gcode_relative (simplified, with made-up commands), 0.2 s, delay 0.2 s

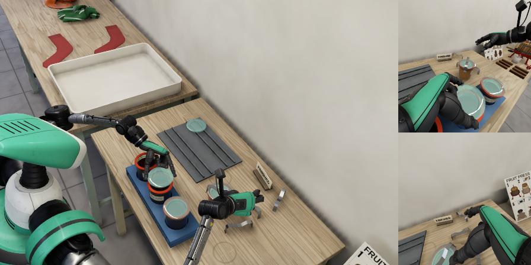R 630 -314 193, 49 58 -65, 77 -64 0, 96, tips 15 -12 123, 24 105 124, 7 107 125, -10 40 66, -21 39 60. L 479 -55 145, -31 -61 -73, -89 45 0, 63, tips 15 6 125, 15 -98 126, 6 -45 62, -10 -43 56, -22 -42 51. Base. Camera -8 -814 1186, 48 56 -68, 78 -62 5

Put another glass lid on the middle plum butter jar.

T2 G91 G1 X-2.5 Y-2.5 Z-7.3 A0.0 B0.0 C0.0 S47.9
